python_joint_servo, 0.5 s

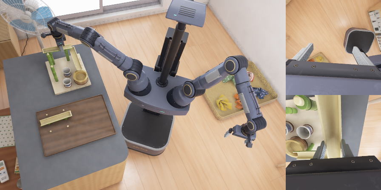R joints 85 34 -29 59 22 72 -60, -23 -752 168, 0 0 -100, -77 -64 0, 41. L joints 40 2 0 95 -16 71 -36, 306 497 275, 0 0 -100, 0 -100 0, 110. Torso joints 536. Camera 938 -37 1509, -51 -4 -86, -27 95 12
right.servo_j([1.479, 0.586, -0.500, 1.024, 0.388, 1.262, -1.045])
right.gripper.move(0.041)
left.servo_j([0.703, 0.032, 0.005, 1.660, -0.283, 1.233, -0.632])
left.gripper.move(0.110)
torso.move(0.536)

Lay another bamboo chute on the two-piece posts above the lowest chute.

right.servo_j([1.478, 0.591, -0.499, 1.027, 0.389, 1.254, -1.045])
right.gripper.move(0.052)
